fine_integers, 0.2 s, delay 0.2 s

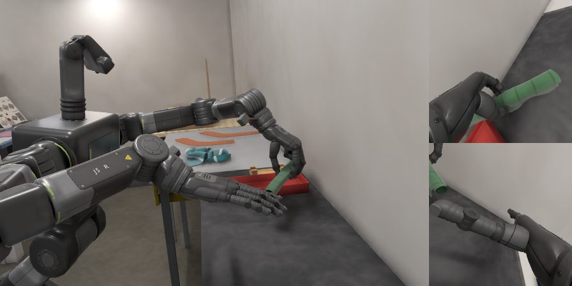R 504 -260 942, 30 1 -95, 95 1 30, 96, tips 122 2 29, 26 144 97, 5 145 109, -17 138 105, -40 123 85. L 624 61 938, 0 0 -100, -94 34 0, 23, tips 16 -24 125, 26 -61 126, 7 -63 126, -10 -43 56, -22 -42 51. Base. Camera 571 -887 1269, -15 96 -24, 99 13 -9
50363,-26033,94247,20483,20679,3229,9600,12201,180,2935,2643,14376,9701,457,14529,10921,-1675,13751,10475,-3985,12269,8495,62400,6125,93840,18094,-25671,-14,2334,1552,-2355,12521,2602,-6115,12585,744,-6263,12586,-993,-4262,5565,-2186,-4174,5104,0,0,0

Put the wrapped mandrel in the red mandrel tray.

50325,-26114,94212,20494,20671,3234,9600,12199,166,2922,2643,14378,9720,455,14514,10933,-1680,13737,10488,-3989,12258,8508,59091,11919,94041,13055,-28540,10,802,1899,-6090,11107,2140,-4358,11878,556,-4523,11766,-1003,-4285,5530,-2146,-4166,5130,-7,6,1
